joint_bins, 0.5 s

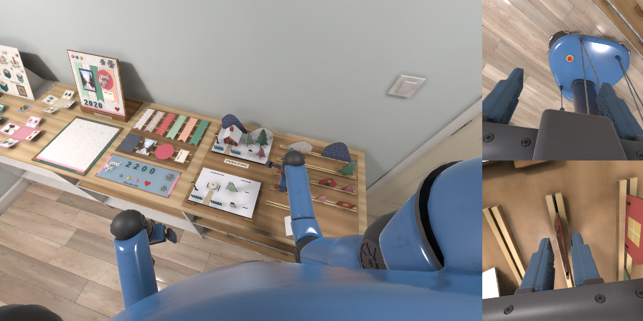R joints 12 3 92 0 -95 108, 446 -290 55, 0 1 -100, 87 -50 0, 25. L joints 4 -20 132 0 -112 -4, 299 232 156, 0 -1 -100, 0 -100 1, 94. Torso joints 786. Base. Camera 98 -16 898, 53 -12 -84, -22 -98 0

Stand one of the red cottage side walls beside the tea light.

128 128 128 128 128 128 0 128 128 128 128 128 128 255 128 128 128 128
